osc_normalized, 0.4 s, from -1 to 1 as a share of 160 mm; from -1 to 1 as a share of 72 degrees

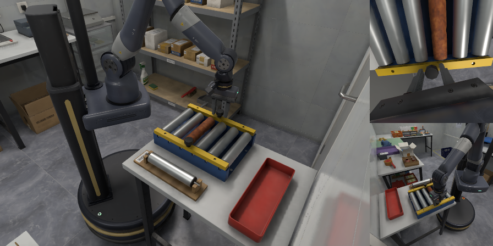R 392 -312 873, 1 0 -100, -66 75 -1, 41. Base. Camera -48 -989 1430, 31 73 -61, 93 -38 1

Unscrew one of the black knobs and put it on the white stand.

[0.002, 0.004, 0.003, 0.001, 0.000, -0.004, 0.98, 0.000, 0.000, 0.000]
